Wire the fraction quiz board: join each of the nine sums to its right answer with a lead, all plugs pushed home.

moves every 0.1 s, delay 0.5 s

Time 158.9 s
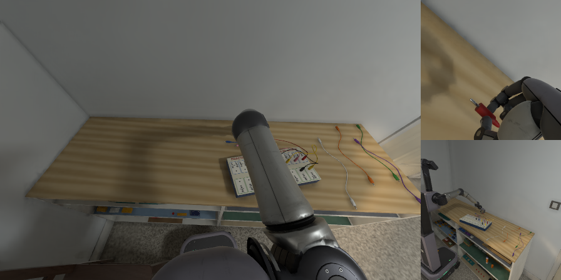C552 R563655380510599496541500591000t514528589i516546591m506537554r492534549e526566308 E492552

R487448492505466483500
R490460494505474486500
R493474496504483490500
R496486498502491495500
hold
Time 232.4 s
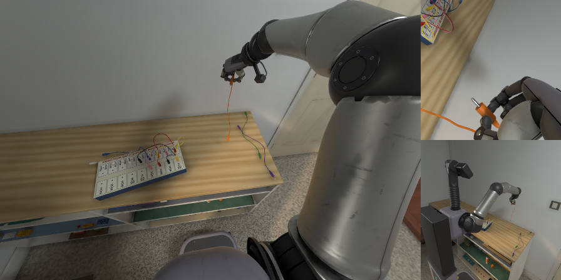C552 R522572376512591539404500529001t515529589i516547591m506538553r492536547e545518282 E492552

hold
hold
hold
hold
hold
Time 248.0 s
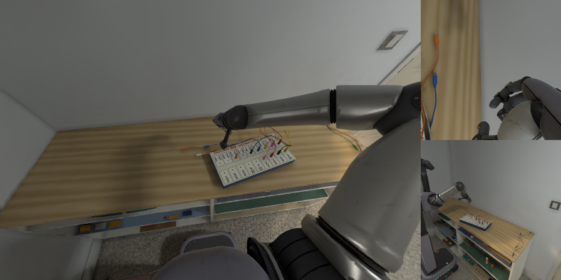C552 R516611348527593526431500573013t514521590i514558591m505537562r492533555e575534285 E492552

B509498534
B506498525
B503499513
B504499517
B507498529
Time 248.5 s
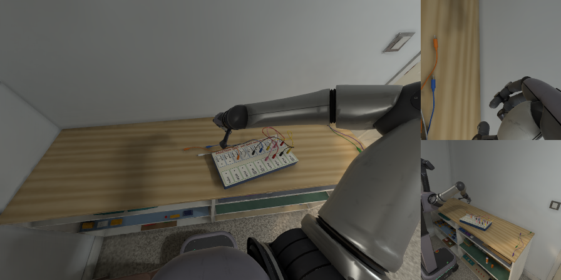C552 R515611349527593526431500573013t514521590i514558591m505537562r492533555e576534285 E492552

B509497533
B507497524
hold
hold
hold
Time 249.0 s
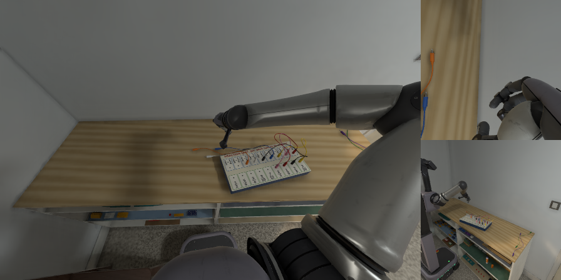C552 R515611349527593526431500573013t514521590i514558591m505537562r492533555e576534285 E492552

hold
hold
hold
hold
hold
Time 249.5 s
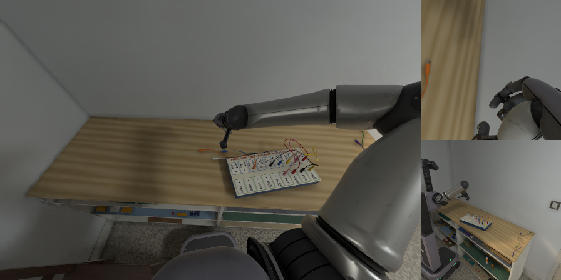C552 R515611348527593526431500573013t514521590i514558591m505537562r492533555e575534285 E492552

R492508503498503502500
R484518507496507505500
R474533514494514510500
R466545518493519513500
R462557520492524515500
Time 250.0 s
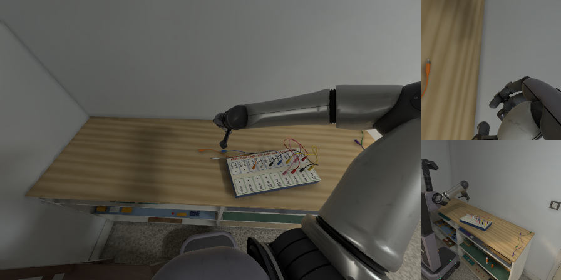C552 R516611348527593526431500573013t514521590i514558591m505537562r492533555e575534285 E492552

R461565520492527516500e462551540
R466568517493530516500e465558535
R472566514494530515500
R480555510496524512500
R486541506498516508500
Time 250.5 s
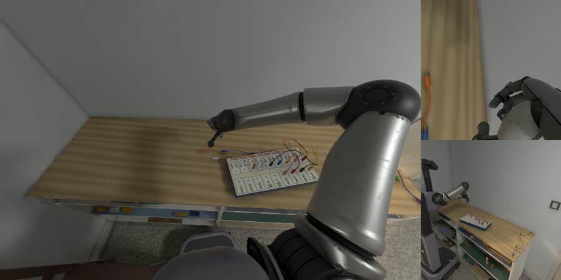C552 R507623353520597515445499583013t514521590i514558591m505537562r492533555e568539293 E492552

R492524503500509504500
hold
hold
R499500499
hold
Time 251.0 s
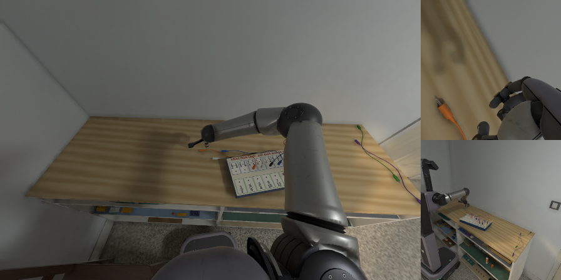C552 R494650359503600500481501598013t514521590i514558591m505537562r492533555e553560307 E492552

hold
R497508499
R494517499
R492528499
R492534499
R494532499
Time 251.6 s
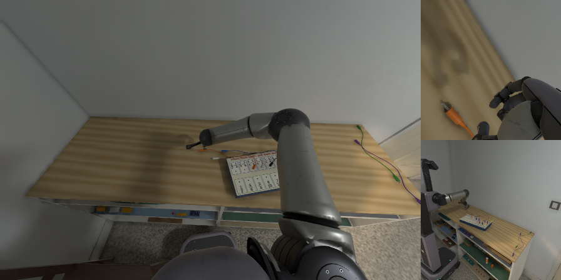C552 R493654360500600500486500599013t514521590i514558591m505537562r492533555e550565308 E492552

R496525499
R498515499
hold
R500502499
hold
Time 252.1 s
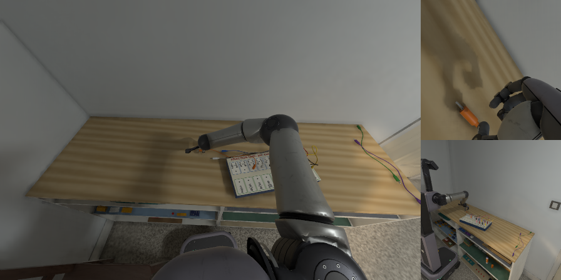C552 R491664360501600500486500599013t514521590i514558591m505537562r492533555e547571309 E492552

hold
hold
R500501499
R499502499t501504500i500496500
R499503499t501505500i500495500
R499502499
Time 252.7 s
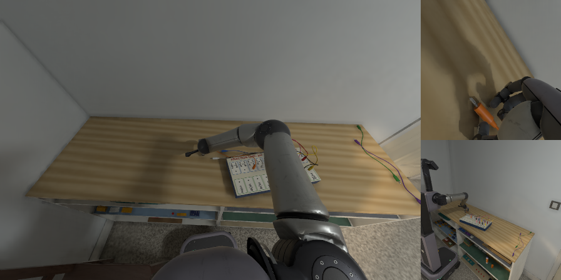C552 R490669360500600500486500599013t514521590i514558591m505537562r492533555e544576310 E492552

Ri500495500
R500499499i501495500
R500498499t500501500i501495500
R500497499t500502500i501495500
R499493499t500503500i500495500
R499489499t500502499i500497498
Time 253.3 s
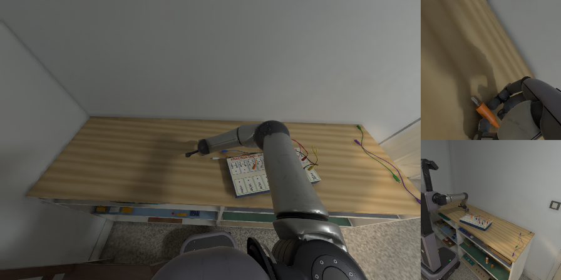C552 R490670360500600500486500599007t515525590i515554592m505537562r492533555e544577310 E492552

R499490500t501508495i502492494m500500498r500501498
Rt502515491i503487490m500500497r500500497
R500498499t502516491i503486490
Rt502516492i502485491m500500497r500500498
Rr500500498
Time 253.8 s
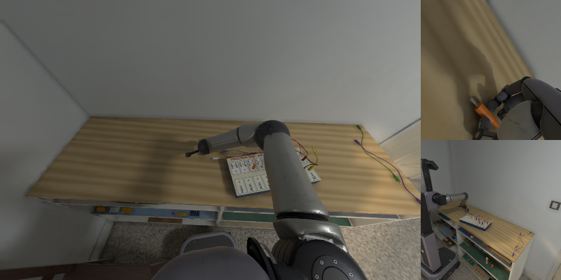C552 R490669359500600500486500599003t515527591i516548592m505537562r492533555e544576310 E492552

Rm500500497r500500498
R501493498500499499500i503484490r500500498e506497499
R505482495501498497500
R510466492502494492500m500500498r500501498
R514448489503488486500
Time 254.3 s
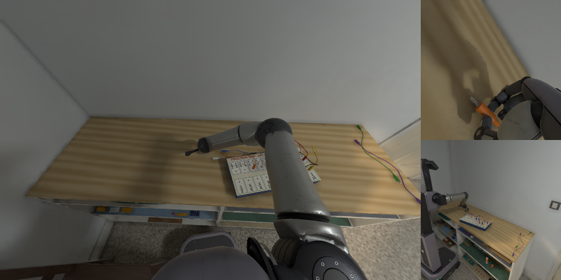C552 R490667360500600500486500599000t515529589i516547591m505537559r492534552e544574310 E492552

R517434486505484480500
R518423485506483477500i503485489m500501498r500501499e511436483
R517420486508484476500
R515421488508485477500
R512431491507488480500
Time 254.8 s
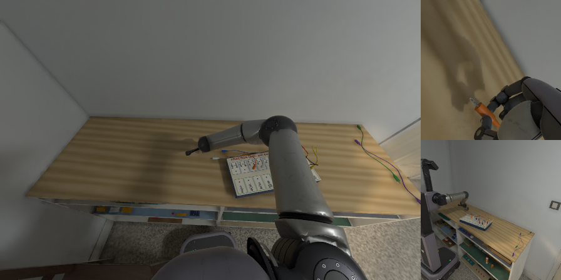C552 R492662358504600501484500599000t515529590i516547592m505537556r492534549e547570309 E492552

R508445493506491484500
R505463496504494488500
R502480498
hold
hold
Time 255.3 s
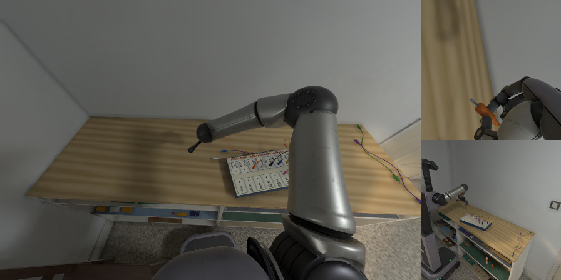C552 R500632354532594515461498592001t515529589i516547592m505538553r492535548e551545302 E492552

hold
B499499499
B496491494
B489478486
B483466478
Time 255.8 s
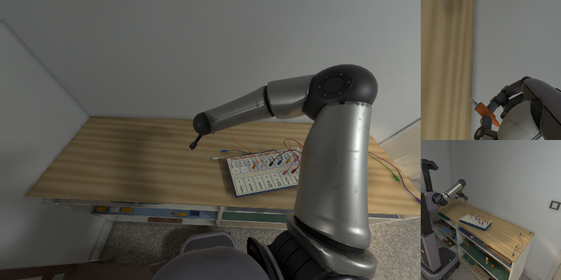C552 R503616353544587523453500588001t515529589i516547592m505538553r492535548e551534297 E492552

B480461474
B482465476
B488477484
B495489493
B496488492
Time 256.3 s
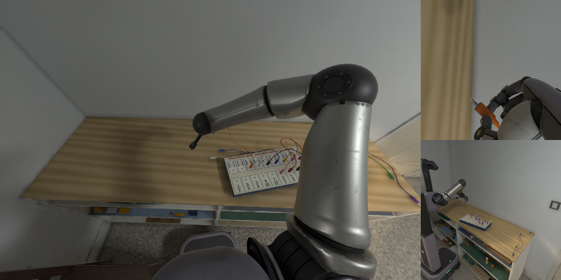C552 R503616353545586523453501588001t515529589i516547592m505538553r492535548e553534296 E492552

B491476484
B486464477
B484460474
B486465478
B491479486
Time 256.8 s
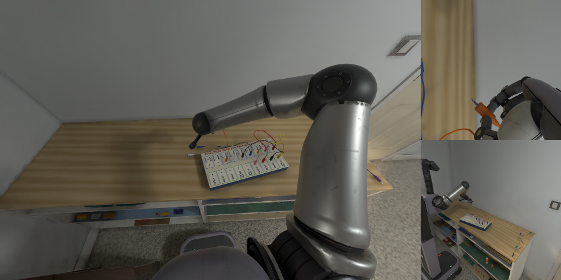C552 R501616353544587523453500588001t515529590i516547592m505538553r492535548e549534297 E492552

hold
hold
hold
hold
hold
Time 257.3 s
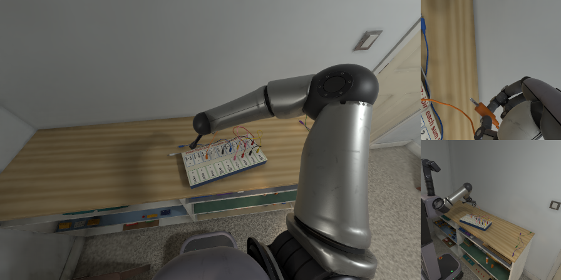C552 R502616353544587523453500588001t515529590i516547592m505538553r492535548e549534297 E492552

hold
hold
hold
hold
hold
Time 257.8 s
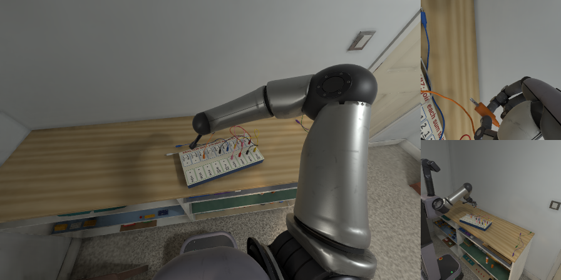C552 R503616353545587523453500588001t515529590i516547592m505538553r492535548e552534296 E492552

hold
R500500491502496496500
R501502482505492491500
R503504468508485485500
R505508457511480480500
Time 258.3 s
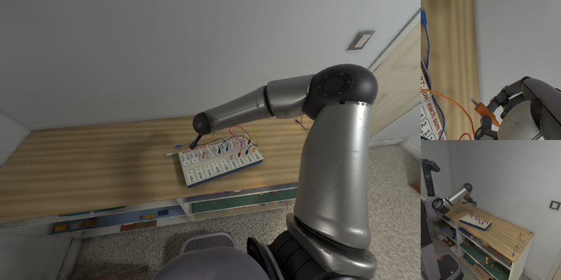C552 R503616353544587523453500588001t515529590i516547592m505538553r492535548e551534296 E492552

R513518448513475476500e485493497
R521530447514473475500e480504505
R529545466515477477500e474525519
R533556489517482482500e472546530
R529556508518487489500e474558532
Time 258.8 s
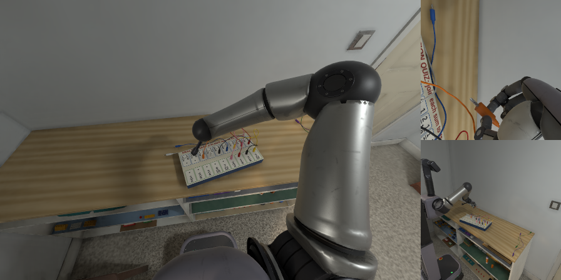C552 R503617348549581531446501584001t515529589i516547592m505538553r492535548e550532295 E492552

R522549516518490494500e483559528
R515536517513493498500e489547518
R510526513508495500500e496533511
R506515508504498500500t503515492i503484488r500501499
R502507504502499500500
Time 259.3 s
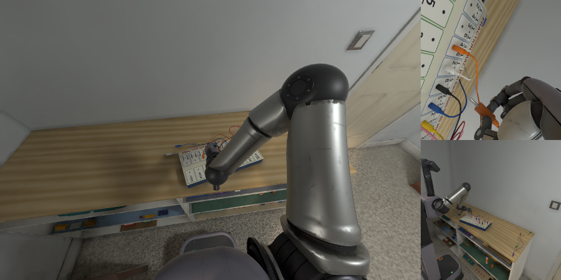C552 R513630334557553563423507563001t514529590i516547592m505538553r492535548e541537300 E492552

hold
hold
hold
R498503497503500498500
R497507496506500496500
